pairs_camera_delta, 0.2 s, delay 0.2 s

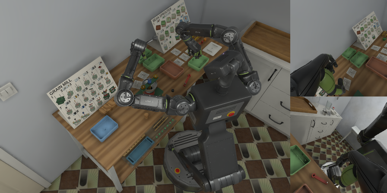R 328 -280 1476, 1 59 81, 90 35 -27, 33, tips 15 22 125, 24 71 126, 6 71 126, -10 40 66, -21 39 59. L -15 -262 1383, 25 47 85, 45 72 -53, 23, tips 16 -21 107, 17 -73 107, 7 -43 74, -10 -40 66, -21 -39 60. Base. Camera 1287, -1 -59 -81

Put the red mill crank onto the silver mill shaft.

R: position x=+0 y=+43 z=+58 grip=-1 thumb thumb_x=+0 thumb_y=+0 thumb_z=-1 index index_x=+0 index_y=+0 index_z=+0 middle middle_x=+0 middle_y=+0 middle_z=+0 ring ring_x=+0 ring_y=+0 ring_z=+0 little little_x=+0 little_y=+0 little_z=+0 | L: position x=+0 y=+0 z=+0 grip=+1 thumb thumb_x=+0 thumb_y=+1 thumb_z=+0 index index_x=+0 index_y=+0 index_z=+0 middle middle_x=+0 middle_y=+0 middle_z=+0 ring ring_x=+0 ring_y=+0 ring_z=+0 little little_x=+0 little_y=+0 little_z=+0
